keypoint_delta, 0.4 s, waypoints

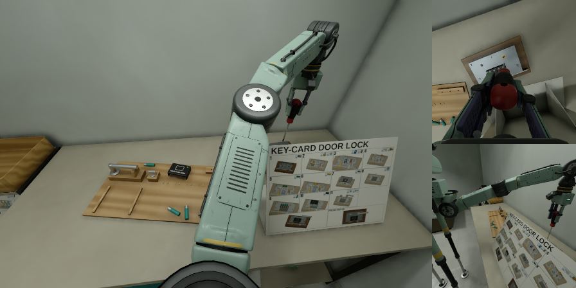R 304 333 576, -1 100 0, 98 1 -18, 30. Base. Camera 1355, 0 66 75, 100 0 0

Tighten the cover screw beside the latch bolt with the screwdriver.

R517499488519500466485499535 B500500500
